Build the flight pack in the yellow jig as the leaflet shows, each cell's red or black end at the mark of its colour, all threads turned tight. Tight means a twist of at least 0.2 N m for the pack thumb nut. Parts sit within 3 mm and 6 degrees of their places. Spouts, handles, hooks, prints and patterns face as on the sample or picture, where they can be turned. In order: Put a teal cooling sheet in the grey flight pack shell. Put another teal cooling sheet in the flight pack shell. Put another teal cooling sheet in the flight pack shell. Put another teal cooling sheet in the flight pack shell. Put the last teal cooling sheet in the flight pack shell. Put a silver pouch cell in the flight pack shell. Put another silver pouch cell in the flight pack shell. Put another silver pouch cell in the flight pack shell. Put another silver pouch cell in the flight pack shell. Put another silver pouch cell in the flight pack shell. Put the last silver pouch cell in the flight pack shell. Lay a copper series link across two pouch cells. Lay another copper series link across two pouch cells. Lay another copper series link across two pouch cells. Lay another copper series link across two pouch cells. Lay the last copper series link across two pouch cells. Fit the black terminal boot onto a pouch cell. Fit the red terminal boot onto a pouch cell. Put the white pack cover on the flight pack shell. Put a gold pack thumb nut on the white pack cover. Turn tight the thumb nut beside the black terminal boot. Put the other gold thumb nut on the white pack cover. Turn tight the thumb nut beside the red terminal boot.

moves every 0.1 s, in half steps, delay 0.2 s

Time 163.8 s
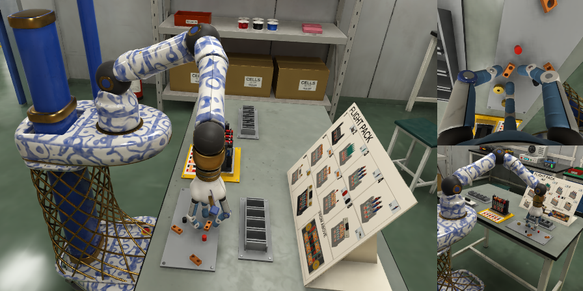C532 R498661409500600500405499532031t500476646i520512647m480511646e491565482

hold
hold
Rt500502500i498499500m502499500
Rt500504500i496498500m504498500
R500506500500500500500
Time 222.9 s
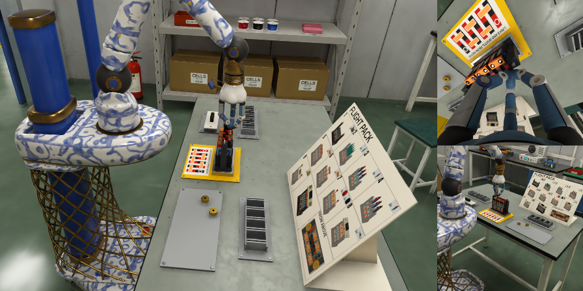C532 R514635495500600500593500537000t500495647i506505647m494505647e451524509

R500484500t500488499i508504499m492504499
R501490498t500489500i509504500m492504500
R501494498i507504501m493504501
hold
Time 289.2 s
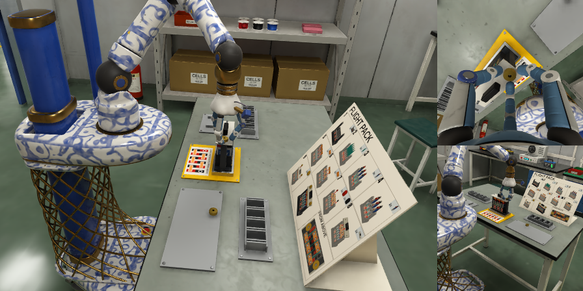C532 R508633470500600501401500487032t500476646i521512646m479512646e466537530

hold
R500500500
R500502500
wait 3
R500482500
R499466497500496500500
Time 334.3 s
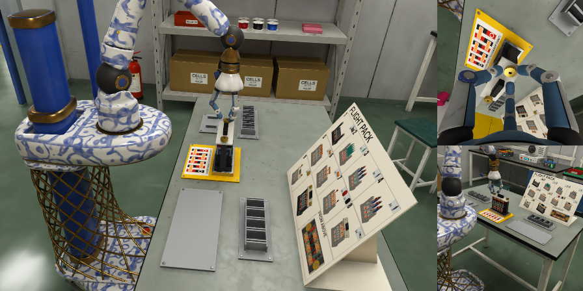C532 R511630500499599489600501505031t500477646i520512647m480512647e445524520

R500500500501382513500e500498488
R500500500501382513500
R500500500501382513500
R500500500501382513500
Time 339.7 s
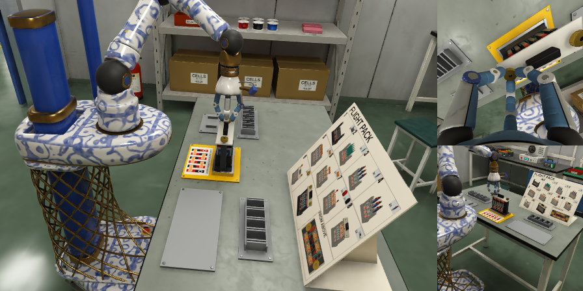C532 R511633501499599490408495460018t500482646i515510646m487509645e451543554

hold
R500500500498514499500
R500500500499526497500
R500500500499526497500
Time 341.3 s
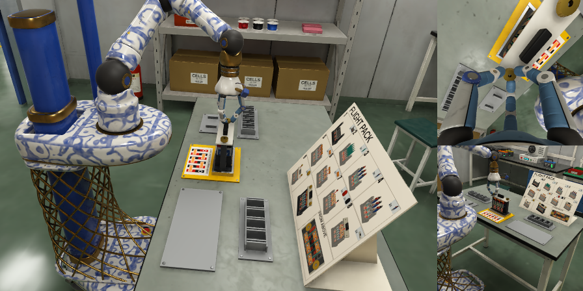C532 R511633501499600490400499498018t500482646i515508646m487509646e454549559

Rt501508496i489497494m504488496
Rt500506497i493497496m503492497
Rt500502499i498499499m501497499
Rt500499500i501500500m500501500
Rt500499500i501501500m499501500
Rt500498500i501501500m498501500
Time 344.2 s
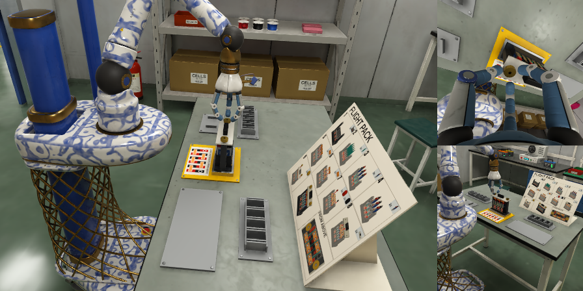C532 R511630501499599490496490401031t500476646i521512647m480512646e447531540

R499510497512462503500
R499520497522486500500t500502500i497498499m502499500
R499516497t500508500i492495499m507496500
Rt500511500i489494499m510494500
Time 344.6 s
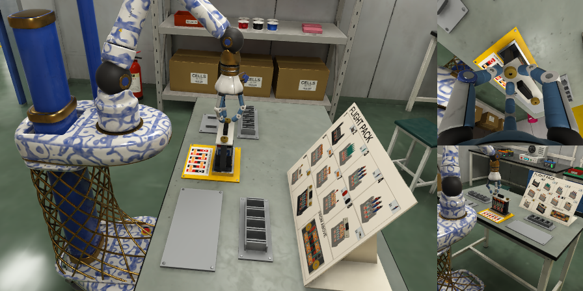C532 R511632500499600495536495407031t500476646i521512647m480512646e447528532

R500498500503502499500t500506500i495497500m505497500
Rt500504498i492495496m507496496
Rt500511492i483489488m516491488
Rt500513492i481489487m518490488
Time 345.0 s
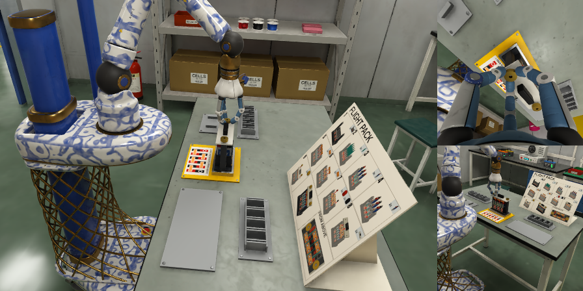C532 R511633500500600500536501407019t500483647i516510648m485509648e449527529

R499500502500504500500i482490488m517491489
R499498502500510500500i483490489m516492490
R500498500500514500500
R500498500500516500500
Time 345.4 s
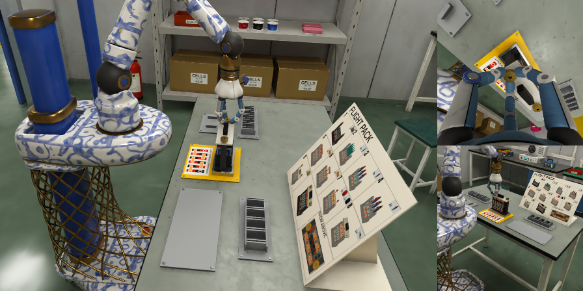C532 R511634500500600501534501406017t500483645i515508646m486508645e449528529

R500498500500518500500
R500498500500518500500m514490491
R500498500500516500500t500513493i480491488m515489490
R500498500500514500500t500515492i477490486m517487488
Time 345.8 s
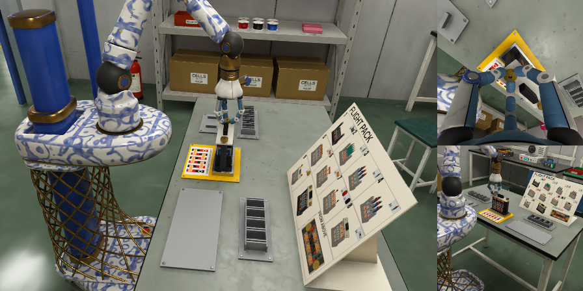C532 R511634500500600501523501403017t500483645i516507646m487509645e449528530

Rt500517490i474489483m519485486
Rt500518490i473489482m520484485
hold
hold
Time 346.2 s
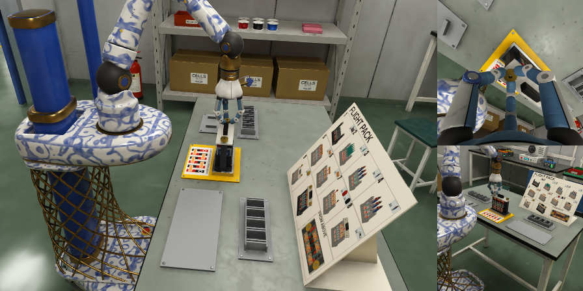C532 R511634500500600501516501401016t500484645i516506646m488509645e449528531

hold
R500496500
Ri472490482m519483485
R500496500
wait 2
R500496500500506500500
R500496500500512500500i472491482m519482485
R500496500500516500500
R500496500500516500500
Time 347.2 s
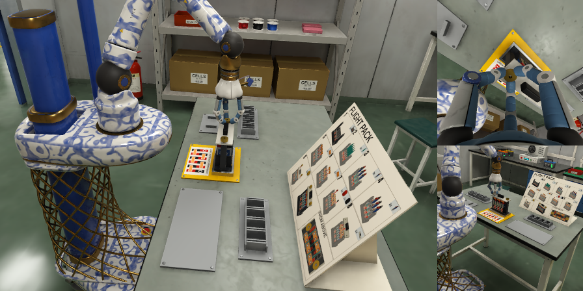C532 R511634500500600501515501401017t500484645i516507646m487509645e449528531

hold
Rt501518490i471492482m518481485
hold
hold
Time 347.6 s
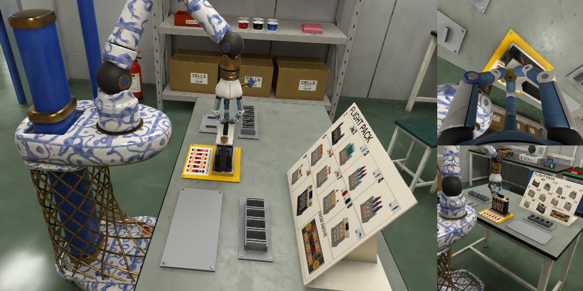C532 R511634500500600501506501400017t500484645i516507646m487509645e450529532

hold
hold
R500494500
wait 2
Rt501518490i471493482m517480485
hold
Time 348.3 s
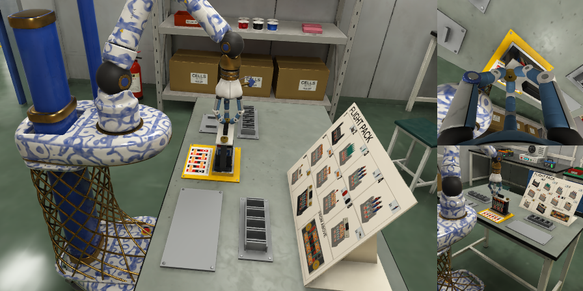C532 R511633500500600501506501400017t500484645i515507646m487509645e449529532

R500496500500504500500
R500496500500510500500e500504512
R498494499500516500500
R499496502500520500500
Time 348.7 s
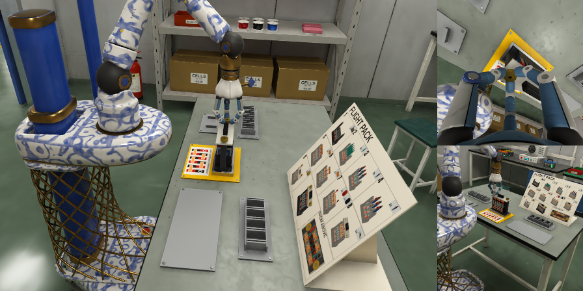C532 R511634500500600501505501400017t500484645i515508646m486508645e450529532

R500496500500520500500
R500496500500514500500
hold
hold
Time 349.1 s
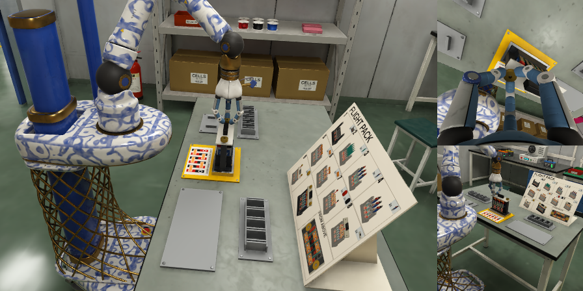C532 R511633500500600501493500400017t500484645i515508646m486508645e450530534

R500496500500506500500
R500496500500512500500
R500496500500516500500
R500496500500516500500
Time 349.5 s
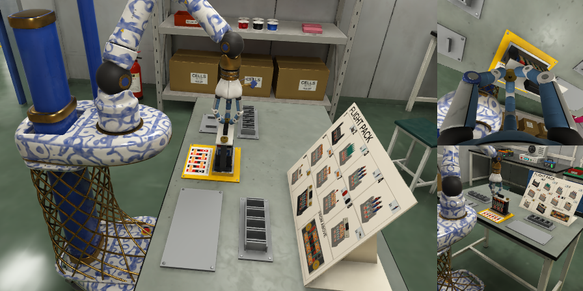C532 R511633500500600501490501401017t500484645i515508646m486508645e450530534

hold
hold
R498496499500508500500t501518490i470493481
R500496500498512499500
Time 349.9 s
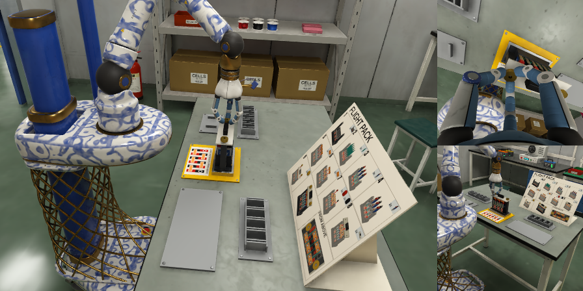C532 R511633500500600501482501402017t500484645i515508646m486508645e450531535

R500496500500516500500
R500496500500514500500
R500496500500510500500
hold
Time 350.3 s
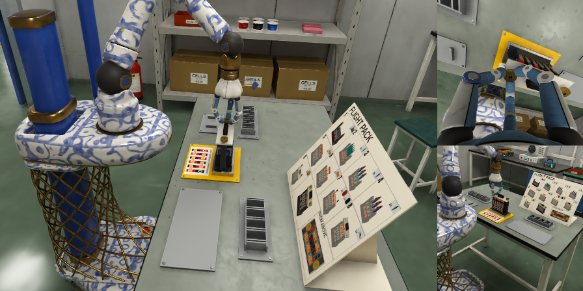C532 R511633500500600501475500403017t500484645i515507646m486508645e450531536

Rt501516491m521488486
Rt501515491m523492487
Rt501510495i475485482m522506493
Rt500507497i494487494m518504493
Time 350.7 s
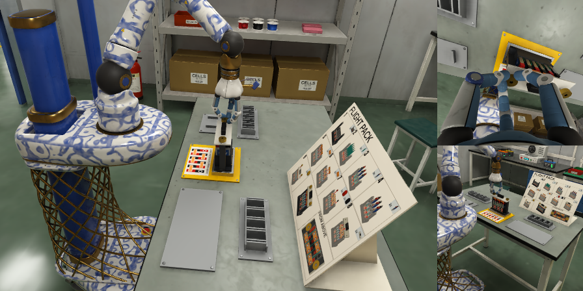C532 R511633501500600500472500404002t500495639i501509640m491490638e450531537

R497498501t500488508i523503514m496517509
R498494499t500492507m500515508
R498494499t500496504i513498510m505512504
Rt500495504i508500505m501508504
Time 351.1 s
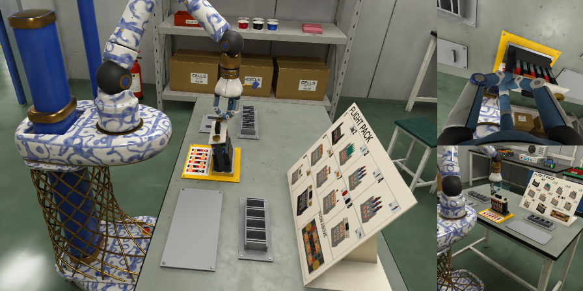C532 R511632500500600500472500404002t500494642i495505637m488492641e450531537

Rt500497502i501499502m500507503
R500500500500500500500m499506503
Rt500498501
Rm499507502
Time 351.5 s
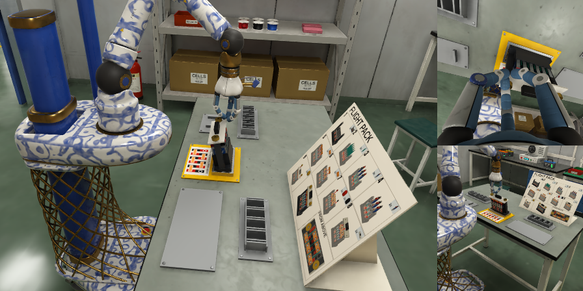C532 R511631501500600501472501404006t500489647i509505646m488496644e449531536

Rt500501500m499508503
Rm499509503
R499500497m499510503
R498496496m499511503
R498494496m500512503
R498490499m500511502
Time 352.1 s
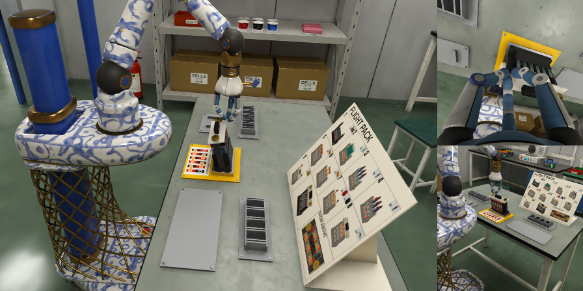C532 R511631501500600501471501404005t500489647i510506647m490500646e449531537

R500490500
R500490500m500505501
R498490499m500502500
R498488499m499500500
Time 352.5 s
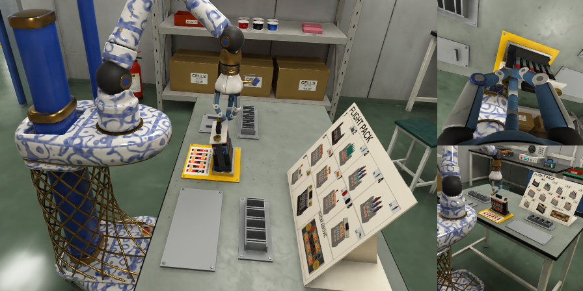C532 R511629500500600501472500404009t500489647i510506647m492513648e448530536

R500488500m498493499
R501490498m498492499
R501490498m499493499
R500488500
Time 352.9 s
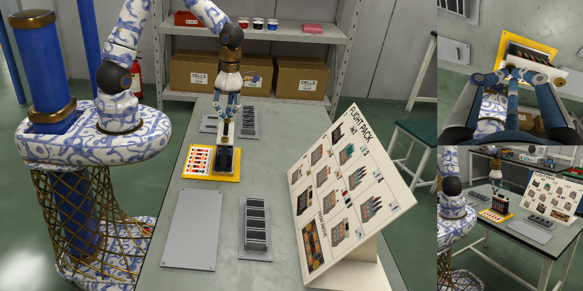C532 R511627500500600501472500404008t500489647i510506647m491511647e447529536

R500490500
R500494500
hold
hold
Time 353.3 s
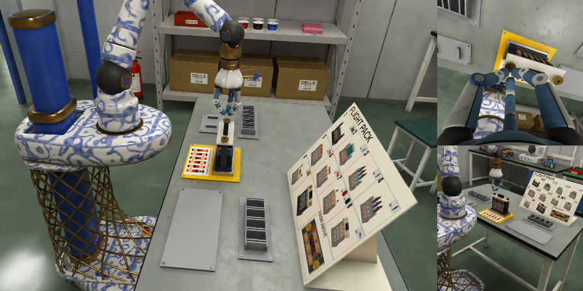C532 R511625500500600501472501404006t500489647i510506647m490506647e446529535

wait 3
R500502500
R500504500
hold
R500500500500498500500
hold
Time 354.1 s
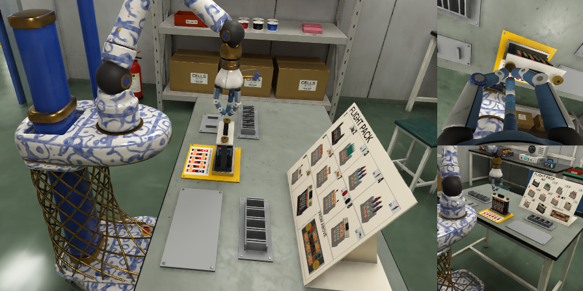C532 R511625500500600501472500404006t500489647i510506647m490506647e446529535

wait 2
Rt500497500i502501500m498501500
Rt500492500i507504500m493504500
Rt500487500i512507500m489506500
Ri510506500
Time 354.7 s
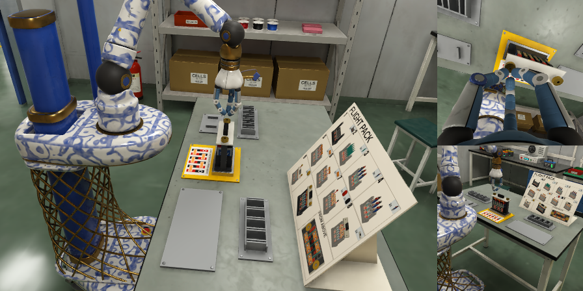C532 R511625500500600501473500404007t500489647i510506647m490506647e446529535

hold
hold
hold
hold
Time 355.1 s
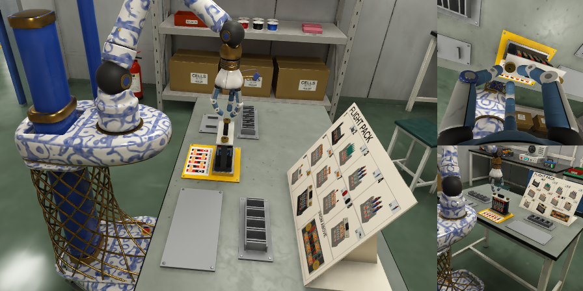C532 R511625500500600501473500404031t500476647i520512647m480512647e446529535

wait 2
R500474500
R500448500
R498426499
R500416500
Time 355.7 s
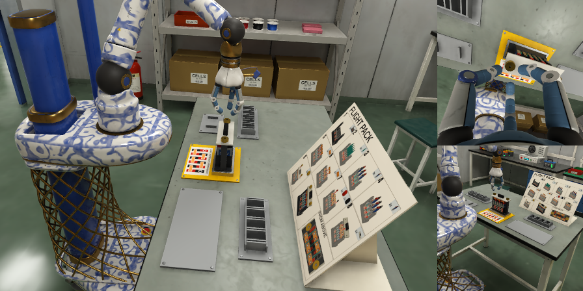C532 R511622500500600500473500404032t500476647i521512647m479512647e445528535

R500420500e476490494
R499436502e484494499
R502464501e491498499
R500486500
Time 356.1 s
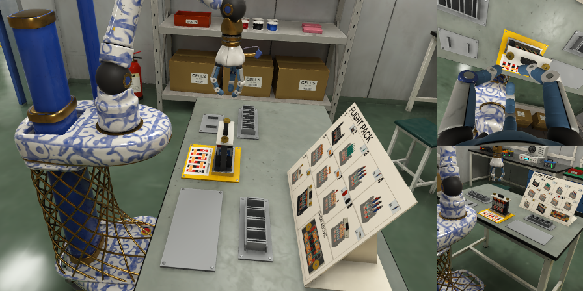C532 R511606500500600501472501404032t500476647i521512647m479512647e439525532

hold
hold
hold
hold
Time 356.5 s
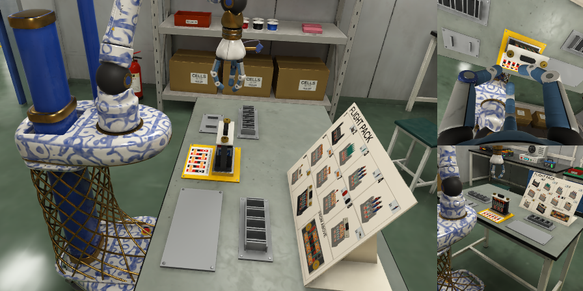C532 R511603500500600500472500404032t500476647i521512647m479512647e438525531

hold
hold
hold
hold
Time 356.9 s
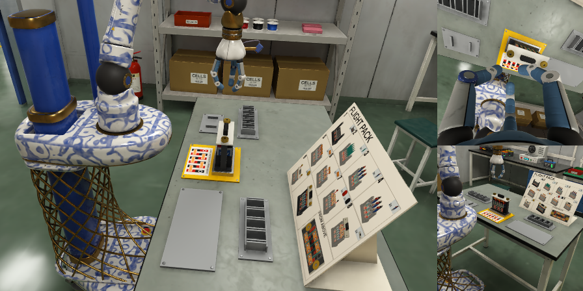C532 R511603500500600501472500404032t500476647i521512647m479512647e438525531

hold
hold
hold
hold
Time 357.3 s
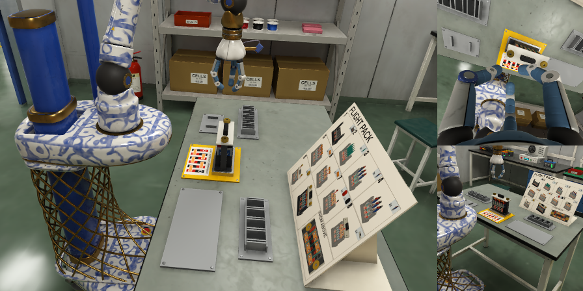C532 R511603500500600501472500404032t500476647i521512647m479512647e438525531

done
